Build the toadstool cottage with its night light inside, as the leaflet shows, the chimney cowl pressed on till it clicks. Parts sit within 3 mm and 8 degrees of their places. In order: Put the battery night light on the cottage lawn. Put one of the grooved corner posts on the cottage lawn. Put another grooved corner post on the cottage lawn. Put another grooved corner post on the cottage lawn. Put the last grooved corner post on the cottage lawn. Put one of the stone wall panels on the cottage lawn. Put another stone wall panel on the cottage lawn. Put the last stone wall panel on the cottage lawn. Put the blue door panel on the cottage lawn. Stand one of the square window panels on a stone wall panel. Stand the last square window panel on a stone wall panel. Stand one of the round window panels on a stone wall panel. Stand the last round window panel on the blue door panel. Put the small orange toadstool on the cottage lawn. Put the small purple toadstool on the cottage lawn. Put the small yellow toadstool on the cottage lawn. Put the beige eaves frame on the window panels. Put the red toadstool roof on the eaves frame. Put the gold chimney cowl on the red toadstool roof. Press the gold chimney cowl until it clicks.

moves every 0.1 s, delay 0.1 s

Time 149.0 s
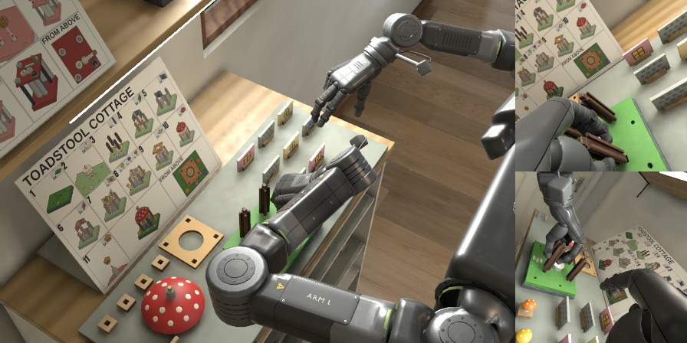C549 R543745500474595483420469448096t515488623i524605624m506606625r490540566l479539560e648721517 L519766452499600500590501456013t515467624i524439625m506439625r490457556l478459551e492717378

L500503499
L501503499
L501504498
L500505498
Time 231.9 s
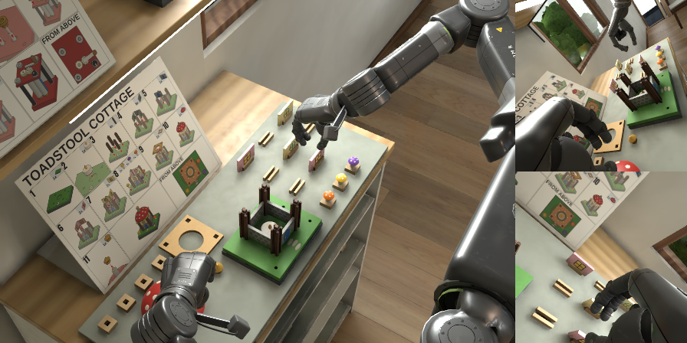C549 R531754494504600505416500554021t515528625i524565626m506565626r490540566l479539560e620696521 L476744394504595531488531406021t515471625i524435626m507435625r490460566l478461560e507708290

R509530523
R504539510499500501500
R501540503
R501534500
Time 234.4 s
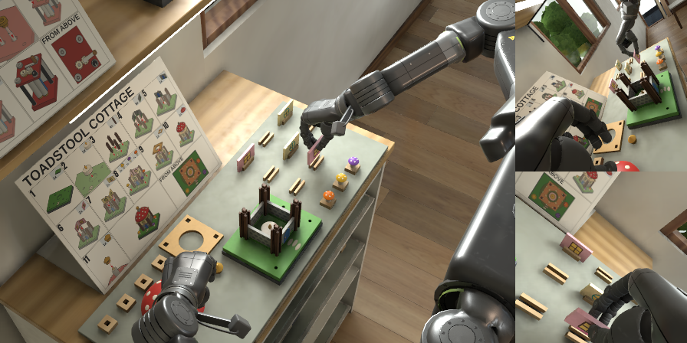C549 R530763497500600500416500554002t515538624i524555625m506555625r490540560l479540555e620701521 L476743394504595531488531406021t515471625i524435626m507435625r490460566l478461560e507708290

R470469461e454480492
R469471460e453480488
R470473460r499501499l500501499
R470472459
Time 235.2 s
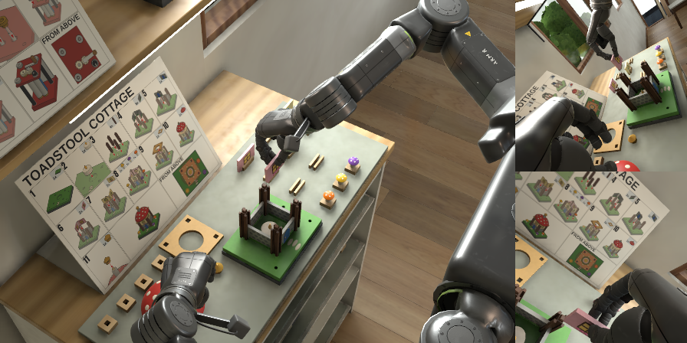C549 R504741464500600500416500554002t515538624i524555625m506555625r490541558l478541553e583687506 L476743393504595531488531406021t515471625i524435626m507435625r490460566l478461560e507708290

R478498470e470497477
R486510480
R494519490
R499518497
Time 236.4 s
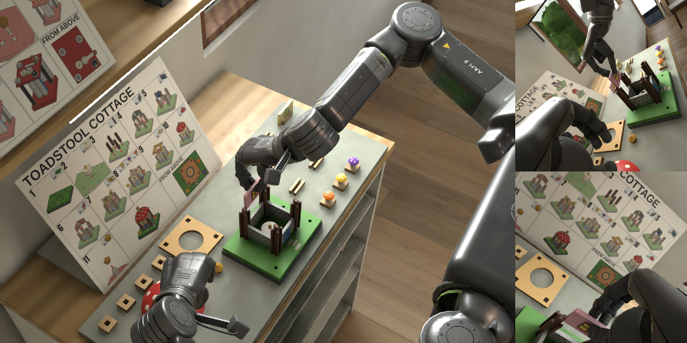C549 R497748455495600502415495553002t515538624i524555625m506555625r490541558l478541553e574691500 L476743393504595531488531406021t515471625i524435626m507435625r490460566l478461560e507708290

R502503500
R502504500
R501505500
R501505500
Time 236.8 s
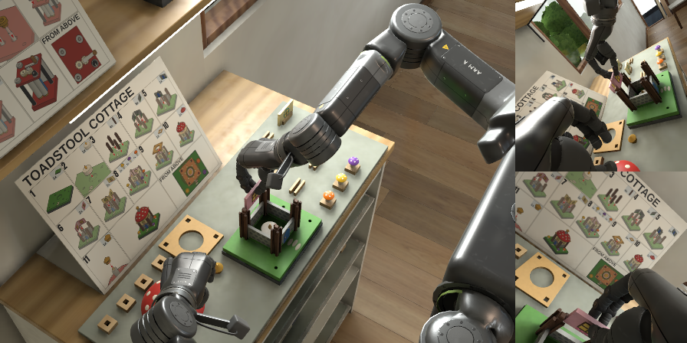C549 R497750454495600502416494553002t515538624i524555625m506555625r490541558l478541553e573692500 L476743393504595531488531406021t515471625i524435626m507435625r490460566l478461560e507708290

R502505500
R502505500
R501505500
R501505501
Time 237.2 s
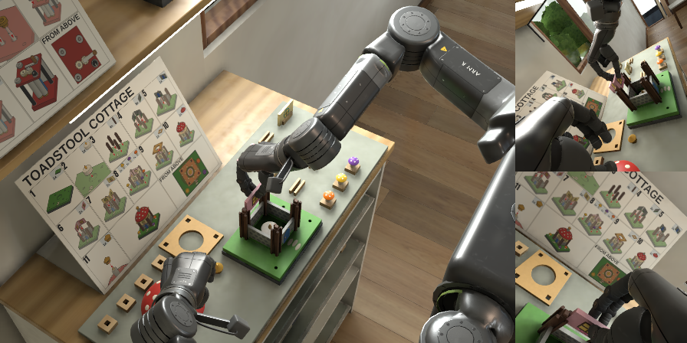C549 R497753454495600502416494553002t515538624i524555625m506555625r490541558l478541553e573693500 L476743394504595531488531406021t515471625i524435626m507435625r490460566l478461560e507708290

R501505501
R502505501
R502505500
R502505500e499499499
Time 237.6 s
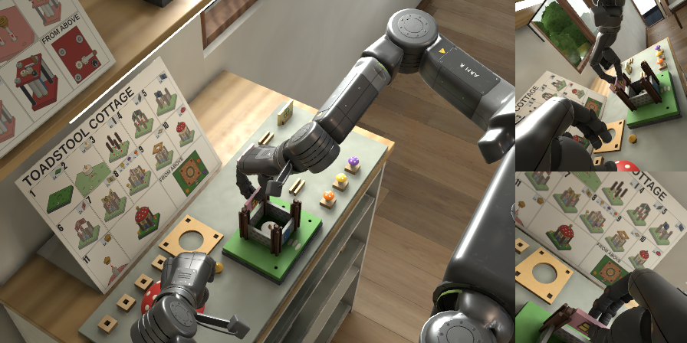C549 R497755454495600502416494553002t515538624i524555625m506555625r490541558l478541553e573695500 L476743394504595531488531406021t515471625i524435626m507435625r490460566l478461560e507708290

R501504500
R501504500
R501505500
R502505501
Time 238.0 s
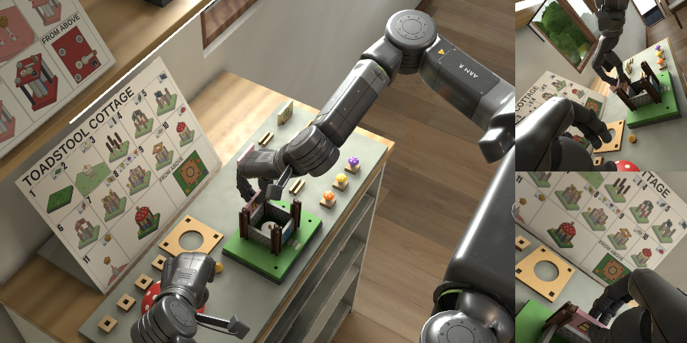C549 R497758454495600502416494553002t515538624i524555625m506555625r490541558l478541553e572695500 L476743393504595531488531406021t515471625i524435626m507435625r490460566l478461560e507708290

R502505501
hold
R501500500
hold
hold
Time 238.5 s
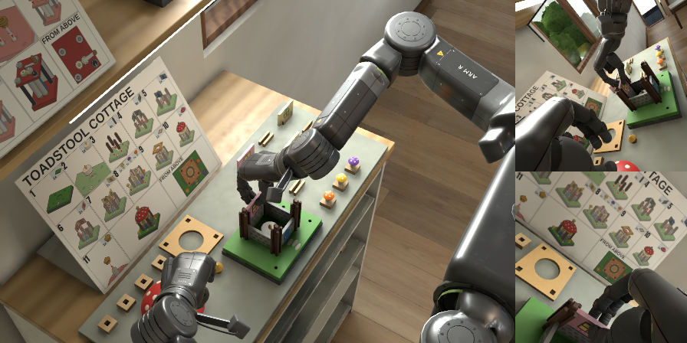C549 R497759454494600502416494553002t515538624i524555625m507555625r490541558l478541553e572696500 L476743393504595531488531406021t515471625i524435626m507435625r490460566l478461560e507708290

Rt500503499i500498499m500498499
Rt501500500i500500501m500499500
Rt500499500i500501500m500501500
Rt500499500i500502500m500502500
Rt500498500i500503499m500503500
Rt500497500i500503500m500503500
Rt500493500i500507500m500507500r500500502l500499502
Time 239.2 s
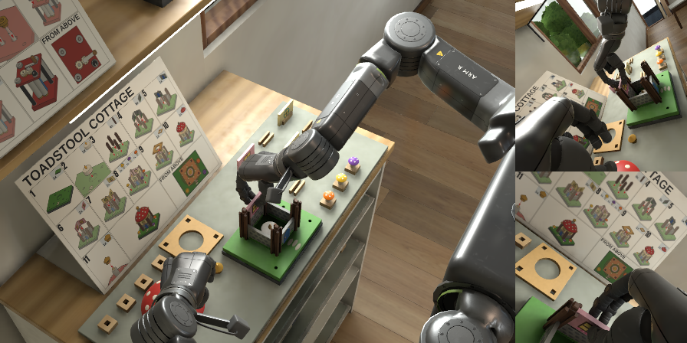C549 R497759454495600502416494553008t515535624i524558625m507558625r490541558l478541553e572696500 L476743393504595531488531406021t515471625i524435626m507435625r490460566l478461560e507708290

Rl500499504
Rm500505500r500499506
Ri500502500l500500503
R501492500r500499505
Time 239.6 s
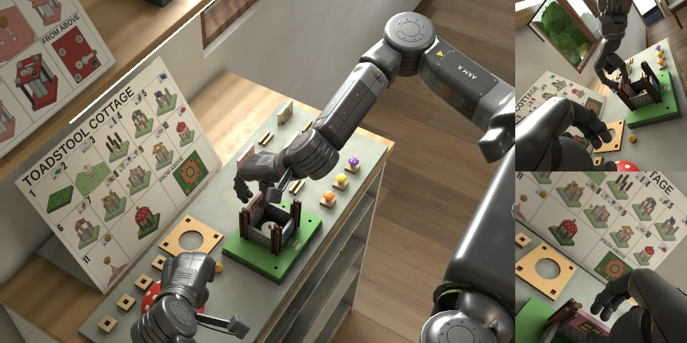C549 R497759454495600502416494553020t515529624i524564625m507565625r490540563l478540557e572696500 L476743393504595531488531406021t515471625i524435626m507435625r490460566l478461560e507708290

R501480500r500500502l500500502
R501471505r500500502
R500470514l501500501
R499482527499500499500
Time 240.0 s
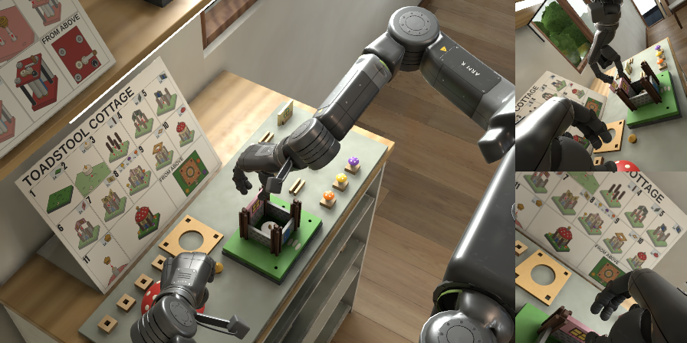C549 R497750457494600503416494553020t515529624i524565625m507565625r490540566l478540559e574692501 L476743393504595531488531406021t515471625i524435626m507435625r490460566l478461560e507708290

R497500541499500498500l501499501e519501515
R495514551499500498500e520508517
R495521554e519511515
R495522553499500499500e516516513
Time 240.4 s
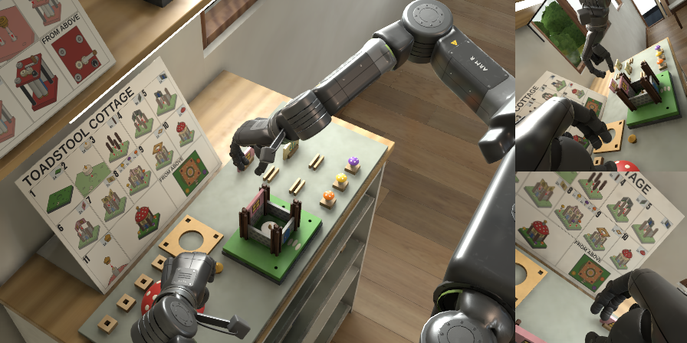C549 R495753475497600501415497553020t515529624i524565625m507565625r490540566l479539560e582694507 L476743394504595531488531406021t515471625i524435626m507435625r490460566l478461560e507708290

R496522554499501498500e516516512
R496523552e512516509
R496525548500500499500e508515506
R497526537e503514503
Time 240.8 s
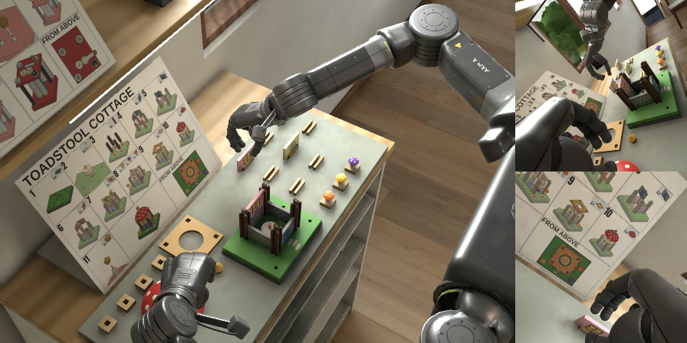C549 R492763496500600500416500554020t515529624i524565625m507565625r490540566l479539560e587701511 L476743394504595531488531406021t515471625i524435626m507435625r490460566l478461560e507708290

R499528524500500500500
R501527510
R501524503
R501517500
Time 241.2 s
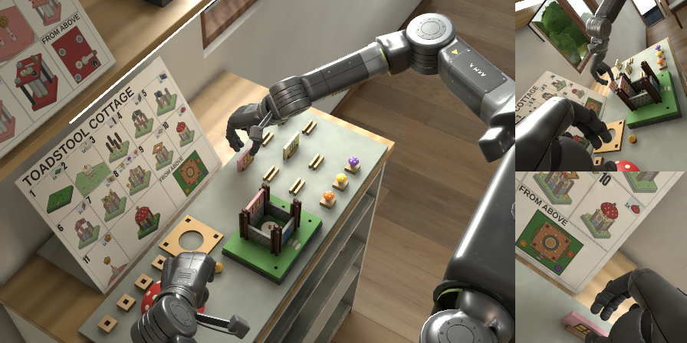C549 R492774503500600500416501554020t515529624i524565625m507565625r490540566l479539560e587706511 L476743394504595531488531406021t515471625i524435626m507435625r490460566l478461560e507708290

R501509500
hold
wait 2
Rt500504500i500495500m500495500
hold
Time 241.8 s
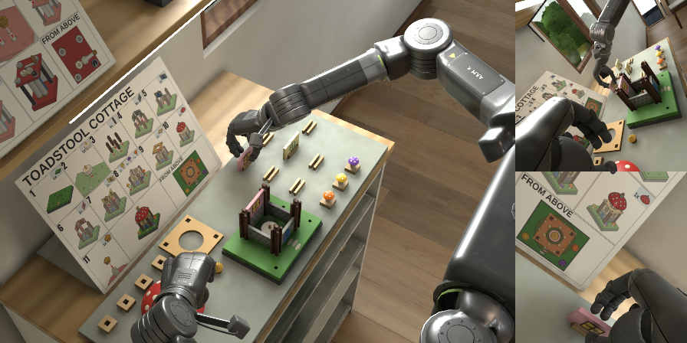C549 R492777502500600500416500554020t515529624i524565625m507565625r490540566l479539560e587708511 L476743393504595531488531406021t515471625i524435626m507435625r490460566l478461560e507708290

Rt500504500i500495500m500495500
Rt500504500i500495500m500495500
Rt500504500i500495500m500495500
Rt500504500i500495500m500495500
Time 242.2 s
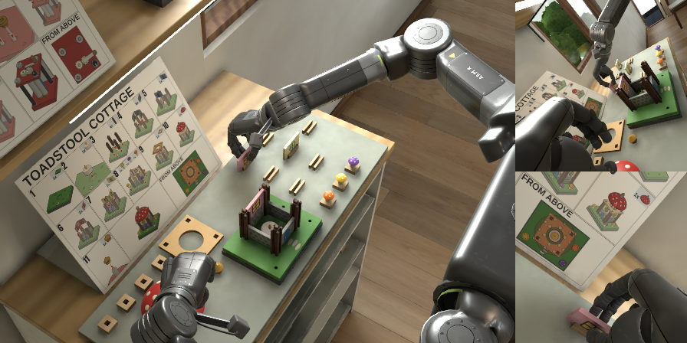C549 R492777502500600500416500554008t515534624i524558625m507558625r490540566l479539560e587708511 L476743393504595531488531406021t515471625i524435626m507435625r490460566l478461560e507708290

Rt500504500i500495500m500495500
Rt499500500i500495500m500495500
Rt500504499i499498499m499498499r500500499
Rt500508497i499498498m499498498r500500497l500500497
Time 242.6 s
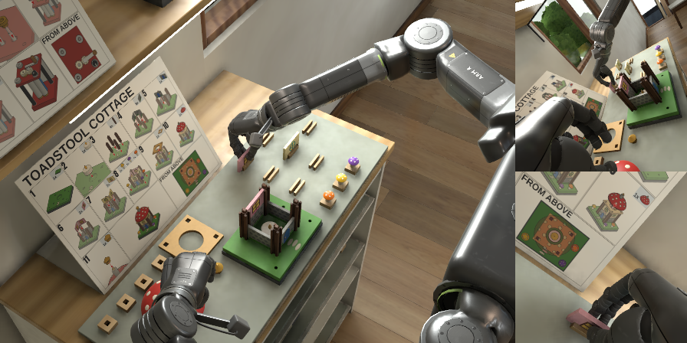C549 R492777502500600500416500554003t515535625i524554626m507554626r490540566l479539560e587708511 L476743393504595531488531406021t515471625i524435626m507435625r490460566l478461560e507708290

R502495500t501509497l501500497
R501487500t501510497i499496499m500496498r500500497
R501481500500499500500t501508498i499495499m500495498r500500497l501501498
R501480500500496500500l500500498
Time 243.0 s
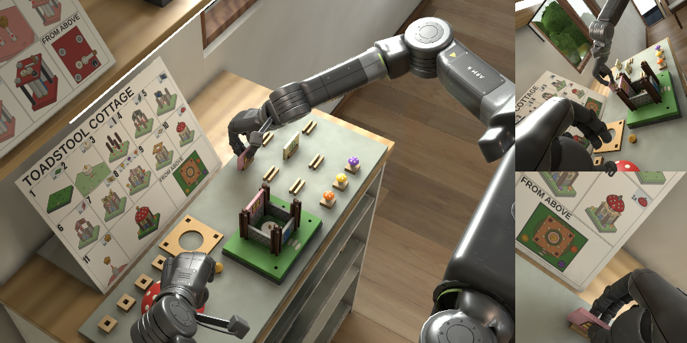C549 R492774503500600500416500554002t515538624i524555626m506555625r490540563l479539557e587706511 L476743394504595531488531406021t515471625i524435626m507435625r490460566l478461560e507708290

R500478498500491500500r500500497l500500498
R499476494500486500500r500500497l500500498e505487502
R498476489500483500500e503488501
R496476485500481500500e502489500
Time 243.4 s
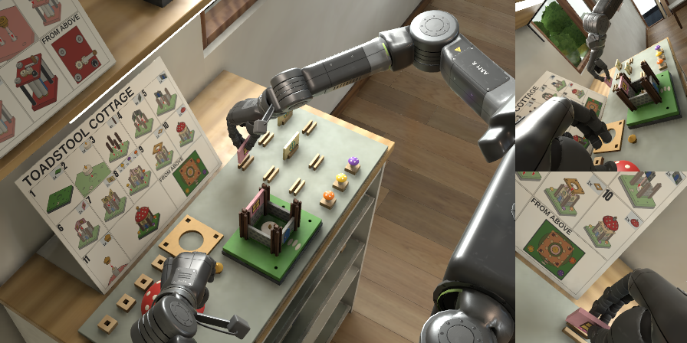C549 R491767501500600500410500544002t515537624i524554626m506554625r490540560l479540554e589703512 L476743394504595531488531406021t515471625i524435626m507435625r490460566l478461560e507708290

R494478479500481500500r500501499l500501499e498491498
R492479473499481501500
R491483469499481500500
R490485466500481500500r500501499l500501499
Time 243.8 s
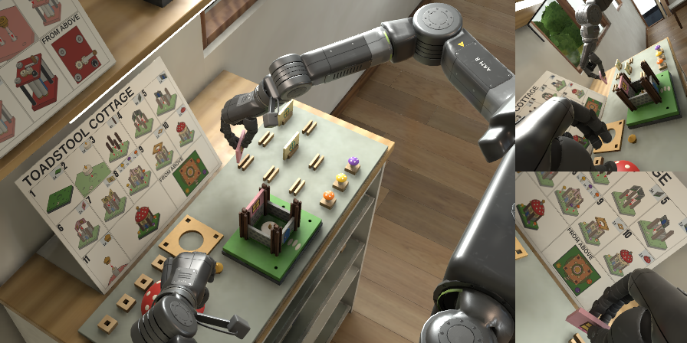C549 R488757491500600500401500515002t515537624i524554626m506554625r490541558l478541553e587699511 L476744393504595531488531406021t515471625i524435626m507435625r490460566l478461560e507708290

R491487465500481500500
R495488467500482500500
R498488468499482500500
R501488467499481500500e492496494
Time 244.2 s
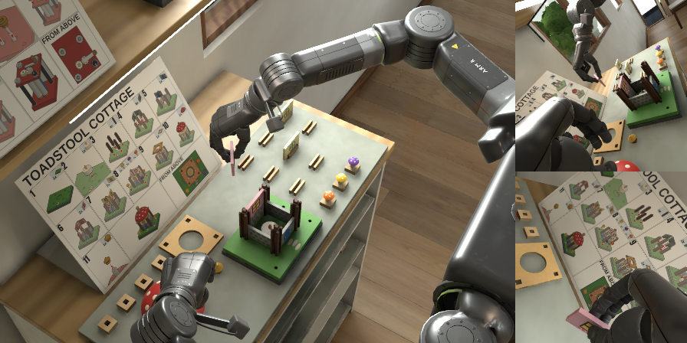C549 R485752477501600501401501488002t515537624i524554626m506554625r490541558l478541552e582699508 L476743393504595531488531406021t515471625i524435626m507435625r490460566l478461560e507708290

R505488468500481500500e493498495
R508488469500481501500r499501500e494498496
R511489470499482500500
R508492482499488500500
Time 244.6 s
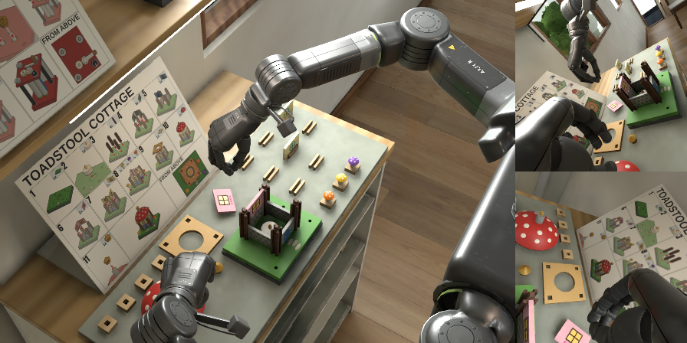C549 R486748464500600501408500462000t516542623i523552625m506551624r490542558l478541552e580698506 L476743393504595531488531406021t515471625i524435626m507435625r490460566l478461560e507708290

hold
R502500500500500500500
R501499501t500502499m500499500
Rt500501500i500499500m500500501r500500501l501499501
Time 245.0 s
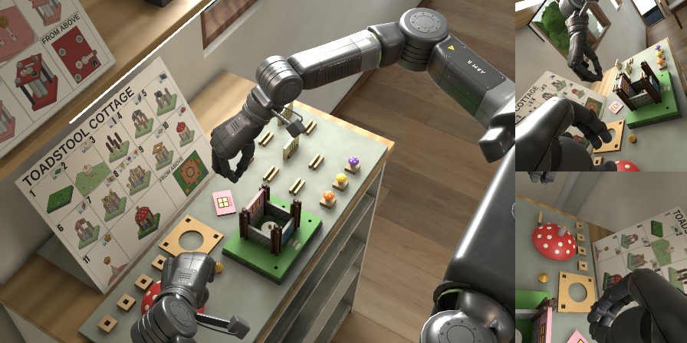C549 R488747461500600500410500455000t516542623i523552625m506551624r490542558l478541552e579698506 L476743394504595531488531406021t515471625i524435626m507435625r490460566l478461560e507708290

R502499500
Rt499498501i500504501m500499499
Rt499485503i501517503m499492489r500499501l500500501
Rt499469503i498535503m498487471r500500502l501500502
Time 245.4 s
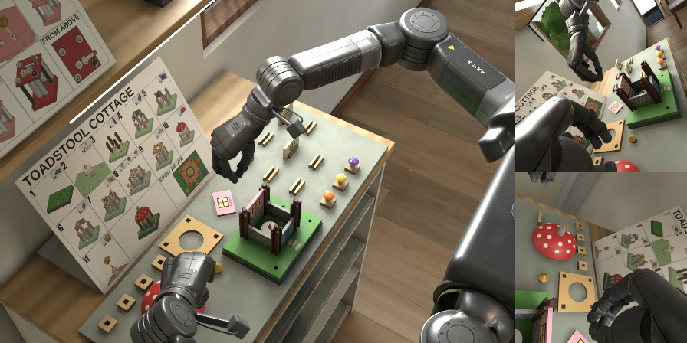C549 R488747461500600500410500456000t515540624i524554626m506550624r490542559l479541553e579698506 L476743393504595531488531406021t515471625i524435626m507435625r490460566l478461560e507708290

Rt500460501i495541500m499492458r500500502l500500502
Rt501460497i492536496m501499466r501497504l501498503
Ri494522495m501505479r500497504l501498503
Rt500487497i496510497m501503492l501498503
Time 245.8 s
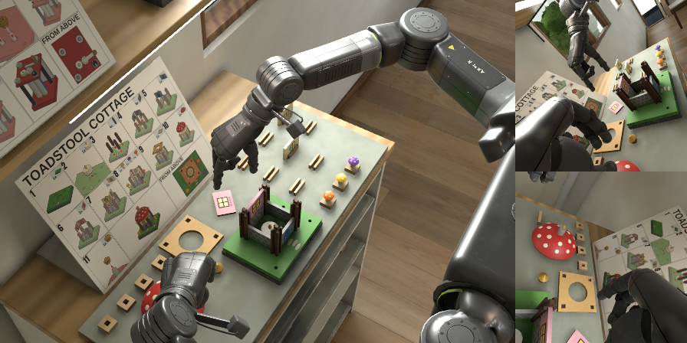C549 R488747461500600500410500456059t515496625i518600626m505541580r490540562l479539556e579698506 L476743393504595531488531406021t515471625i524435626m507435625r490460566l478461560e507708290

Rm501502497r500500502l500500502
Rt500504501i499499500m501501499r500501502l500501502
Rt500511501i499494501
Rt500511501i500488501r500501501
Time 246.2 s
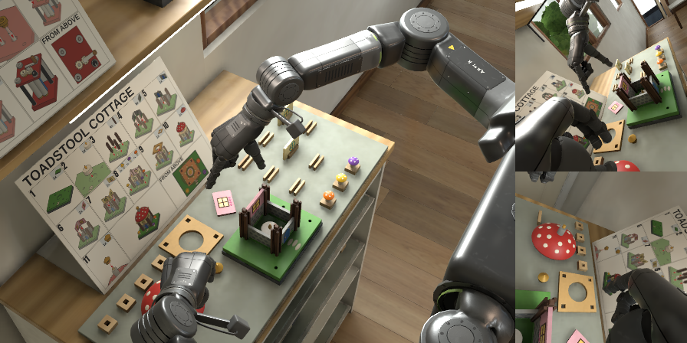C549 R488747461500600500410500456065t515493624i515603624m506544574r490540566l479539559e579698506 L476743393504595531488531406021t515471625i524435626m507435625r490460566l478461560e507708290

Rt500511499i500485497
Rt500510494i500486492
Rt500512488i500487485
Rt501511489i500493494
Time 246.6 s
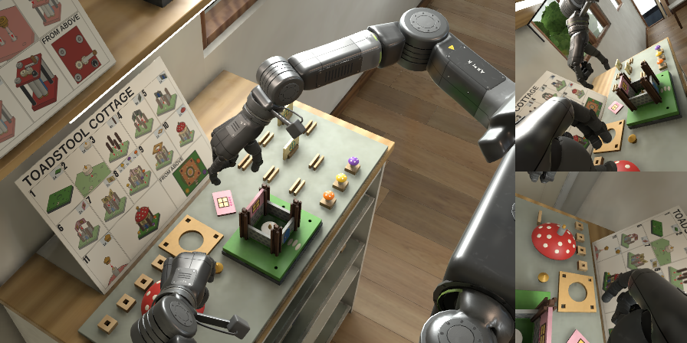C549 R488747461500600500410500456039t516509619i515583617m506544574r490540566l479539559e579698506 L476743393504595531488531406021t515471625i524435626m507435625r490460566l478461560e507708290

Rt500505498i500496499m500500498r500500498l500500499
Rt499500496i500499496m499500500r499500500l500500501
Rt499501497i500500499r499500500l500500501
Rt500504495i500498499m500500499r500500499l500500499
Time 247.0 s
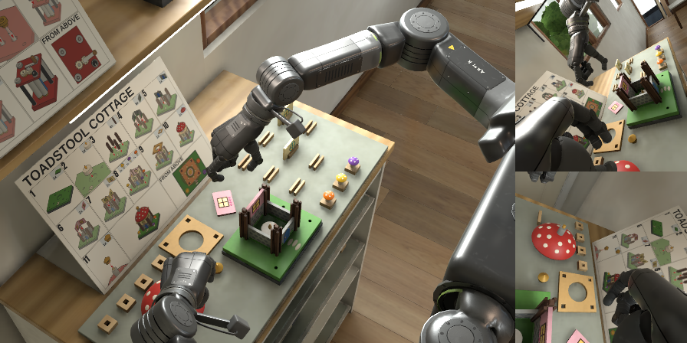C549 R488747461500600500410500456033t515514612i515579611m506544574r490540566l479539560e579698506 L476743393504595531488531406021t515471625i524435626m507435625r490460566l478461560e507708290

Rt500501496i500500497m501500500r501500500l501500500
Rt500499501i500499499
Rt500496501i500503499m500500501r500500501l500500501
Rt500499501i500501500
R501498501t500503499i500497499m500500498r500500499l500500499
R500496502500501500500t500505499i500495499m500500497r500500497l501500497
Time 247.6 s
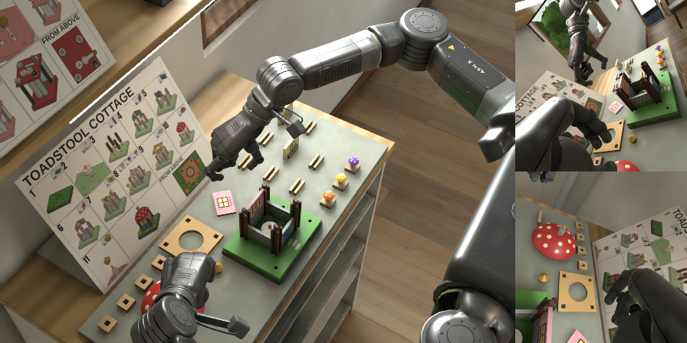C549 R488747461500600500410500456032t515514610i515579610m506544574r490540566l479539560e579698506 L476743393504595531488531406021t515471625i524435626m507435625r490460566l478461560e507708290

R500494503500502500500t500500498i500501499m500500501r500500501l501500500
R500493504500503500500t500500499i500500499m500500501r500500501
R497502509500504500500t500501500i500499499m500500498r500501498l500500499
R493515516500504500500t500499499i500501499m500500501r500500501l500500501
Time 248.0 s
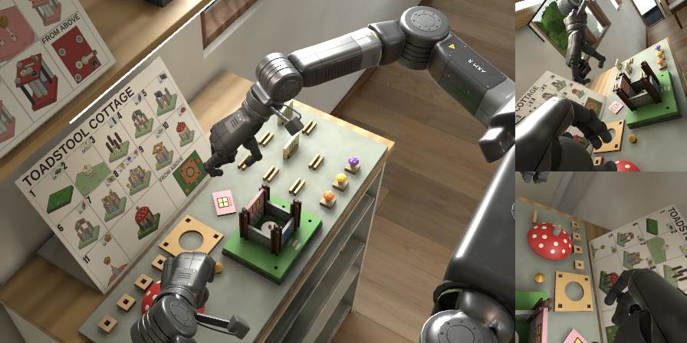C549 R487745463500600500409500459029t515516609i516577609m506544573r490540565l479539559e579697506 L476743393504595531488531406021t515471625i524435626m507435625r490460566l478461560e507708290

R491526520500504500500
R490529522500505501500i500502499
R491530520500505501500
R492531520500505500500e497515498
